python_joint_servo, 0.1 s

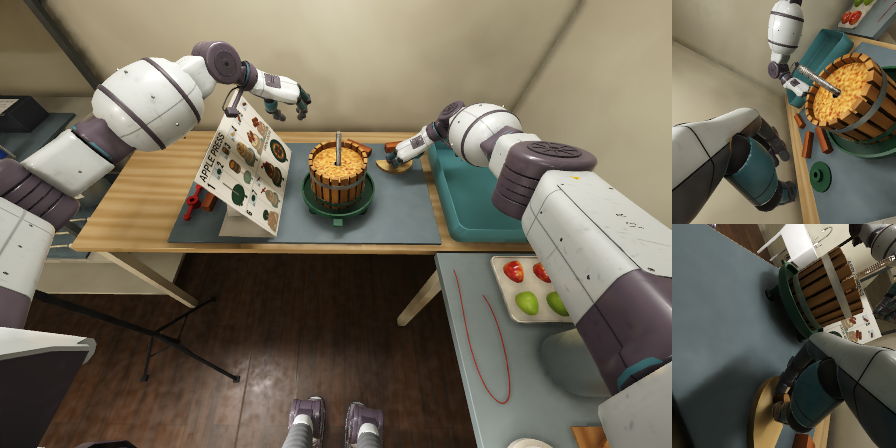R joints 82 15 -93 21 138 -69 -139, 895 -151 49, 40 21 -89, -47 88 0, 10, tips 21 35 153, 30 66 153, 6 66 154. L joints 70 48 -55 89 83 -50 -54, 824 221 274, 46 1 -89, -26 96 -12, 34, tips 21 -31 153, 30 -85 155, 6 -86 154. Torso joints 546. Base. Head 6 56. Camera 129 8 733, 56 6 -83, 11 -99 0
right.servo_j([1.433, 0.266, -1.624, 0.374, 2.415, -1.200, -2.423])
right.gripper.move(0.010)
right.move_thumb(0.021, 0.035, 0.153)
right.move_index(0.030, 0.066, 0.153)
right.move_middle(0.006, 0.066, 0.154)
left.servo_j([1.217, 0.835, -0.962, 1.555, 1.444, -0.868, -0.938])
left.gripper.move(0.034)
left.move_thumb(0.021, -0.031, 0.153)
left.move_index(0.030, -0.085, 0.155)
left.move_middle(0.006, -0.086, 0.154)
torso.move(0.546)
base.move(0.000, 0.000, 0.000)
head.move(0.105, 0.978)

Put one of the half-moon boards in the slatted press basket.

right.servo_j([1.463, 0.339, -1.625, 0.524, 2.387, -1.160, -2.348])
right.gripper.move(0.000)
right.move_thumb(0.022, 0.046, 0.150)
right.move_index(0.030, 0.061, 0.152)
right.move_middle(0.007, 0.060, 0.152)
left.servo_j([1.217, 0.837, -0.962, 1.560, 1.442, -0.868, -0.935])
left.move_thumb(0.021, -0.030, 0.153)
left.move_middle(0.006, -0.086, 0.155)
